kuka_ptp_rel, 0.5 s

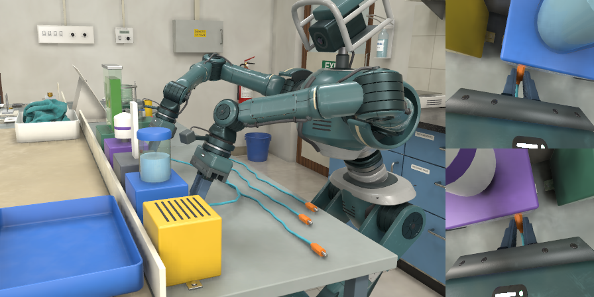R joints 113 44 -117 100 -97 63 -121, 560 -219 54, 42 -1 -91, -1 -100 1, 14. L joints 112 43 -116 101 -99 64 -120, 557 210 53, 42 1 -91, 1 -100 -1, 14. Torso joints 249. Base. Camera 822 1032 393, -36 -90 -24, -93 37 1

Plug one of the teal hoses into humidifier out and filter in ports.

R: PTP_REL {A1 -0.10, A2 -0.07, A3 0.01, A4 -0.16, A5 0.15, A6 0.02, A7 -0.15}
R: GRIP(33.8)
L: PTP_REL {A1 -0.07, A2 -0.24, A3 -0.03, A4 -0.07, A5 -0.07, A6 0.07, A7 0.25}
L: GRIP(33.6)
SET_base({forward -0.3, left 0.0, turn_left 0.00})
